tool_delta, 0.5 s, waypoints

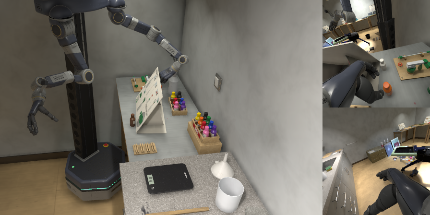R -513 827 1079, 65 64 -41, -53 0 -85, 96, tips 15 -12 123, 21 106 124, 4 106 125, -13 107 122, -28 104 102. L 62 932 1818, -16 94 30, 88 0 47, 41, tips 14 -19 125, 24 -75 126, 7 -74 125, -10 -40 66, -21 -39 60. Base. Camera 1067, 3 54 84, 100 -6 0

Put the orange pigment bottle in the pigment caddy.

R500500500500500500500t500500500 L502500500498500505499t500499499i500500500m500500500r500500500l500500499 B500500500
